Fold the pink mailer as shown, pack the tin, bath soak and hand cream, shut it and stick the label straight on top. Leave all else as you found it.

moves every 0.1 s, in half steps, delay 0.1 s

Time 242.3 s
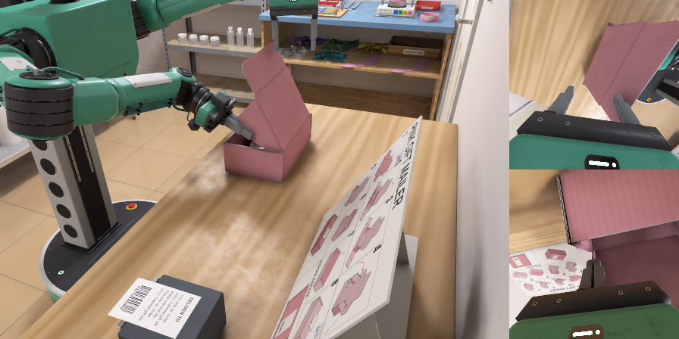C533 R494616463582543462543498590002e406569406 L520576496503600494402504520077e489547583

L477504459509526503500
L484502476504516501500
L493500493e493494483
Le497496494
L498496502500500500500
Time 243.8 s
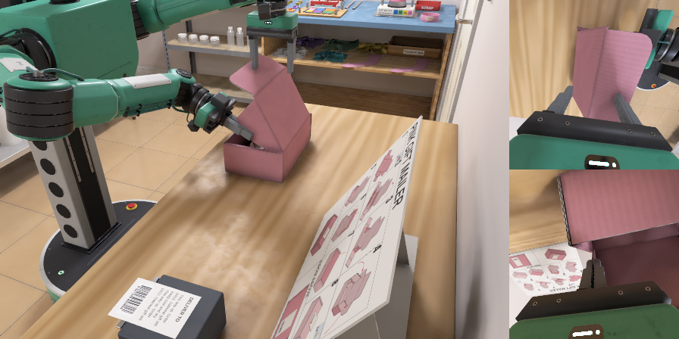C533 R494617463582543462543498590002e406570406 L506587490500600500408500540080e489551580

L506558499
L519554495
L521544493500500498494
L510526498
L496512503500500498494
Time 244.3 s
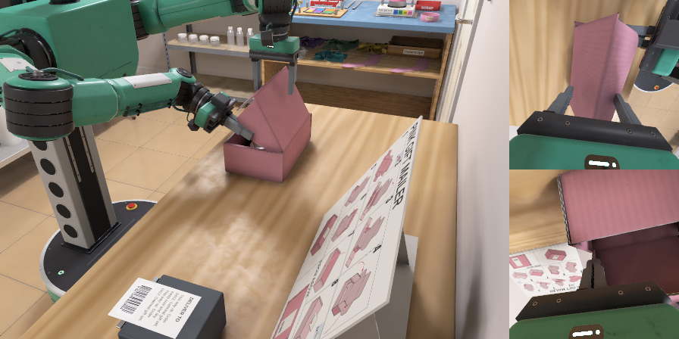C533 R494617463581544462543498590002e406569406 L508600490499600500408499540074e491558580

L489504506
R497498505502498500518 L489502506500500500494
hold
R498498502 L500500502500500498494
L500500502
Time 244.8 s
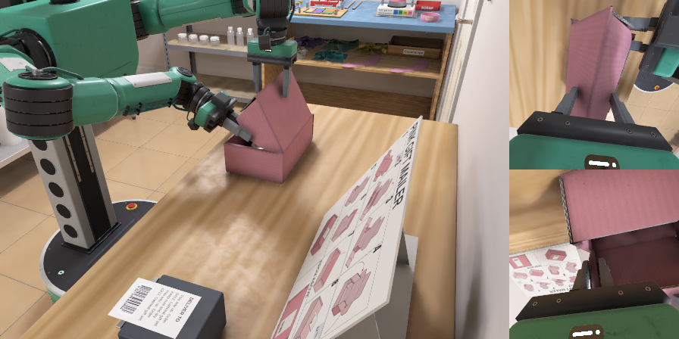C533 R494617463581544462543498590020e406569406 L506601490499600500408499540063e491559581

R483490509 L500500502500500500497
R452474526
R430466542500500500508e503484506
R423474549e509484507
R430496554498498500521e523498519
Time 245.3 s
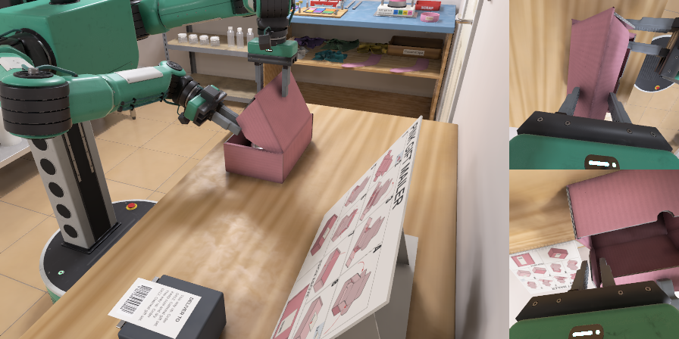C533 R486613467581544462543497590029e405567406 L506601490500600500408500540055e491559581

R443524560e541516530
R462552563498498502522e558516547
R484568563498498502500e571494563
R501576557498498502522e570492570
R512578549498498502500e558520559
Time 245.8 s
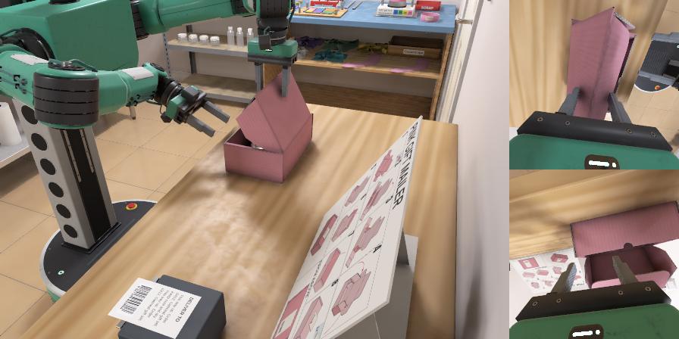C533 R474621482582544464541499591071e417568415 L506601490500600500408500540055e491559581

R519568531498498502509e536538537
R529544505500498502500e509528509
R531522491e497508496
R525506490e495498495
R513500496e497498496
